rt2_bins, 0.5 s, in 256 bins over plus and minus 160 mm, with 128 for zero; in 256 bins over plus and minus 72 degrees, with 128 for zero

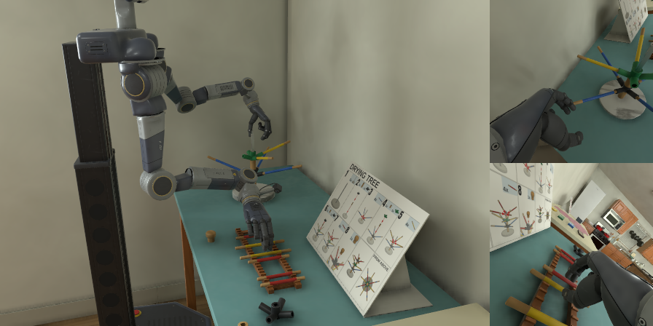R 405 -319 48, 3 -37 -93, 8 -93 37, 19, tips 15 30 125, 23 64 126, 7 64 126, -10 40 66, -21 39 60. L 522 396 203, -31 -19 -93, -86 48 19, 43, tips 15 -18 125, 24 -76 125, 6 -76 125, -10 -40 66, -21 -39 60. Base. Camera 158 -1484 718, 15 94 -32, 99 -17 -3

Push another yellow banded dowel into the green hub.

0 128 128 111 128 128 128 204 128 128 128 128 128 128 128 128 128 128 128 128 128 128 128 128 128 128 128 128 128 141 128 128 128 128 128 128 128 128 128 128 128 128 128 128 128 128 128 128
